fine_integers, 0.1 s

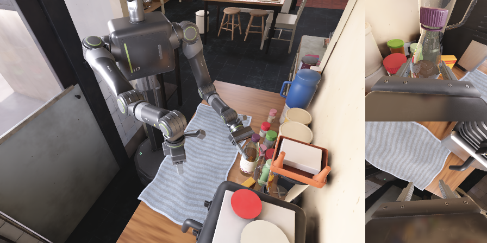R 689 -36 301, 1 1 -100, 99 -16 1, 66. L 680 314 167, 95 9 -30, 9 -100 1, 72. Camera 1128 -138 971, -67 20 -71, 34 94 -6
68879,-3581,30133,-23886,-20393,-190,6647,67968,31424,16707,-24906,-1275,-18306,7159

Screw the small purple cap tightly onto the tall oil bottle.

68854,-3645,30136,-23887,-20390,-197,6647,69392,32130,16166,-24907,-1266,-18277,6469
